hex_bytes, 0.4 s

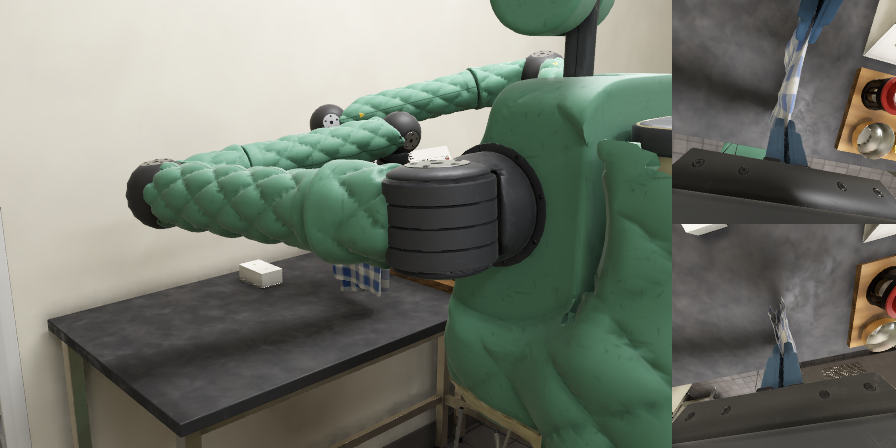R 15 389 1560, 15 97 -18, 76 0 65, 2. L 93 389 1467, -16 97 19, 76 0 65, 3. Base. Camera 583, 0 25 97, 100 1 0

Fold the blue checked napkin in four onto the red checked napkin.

69399140F800800800FFF8929A13C77F97EB7FBFE8800800800
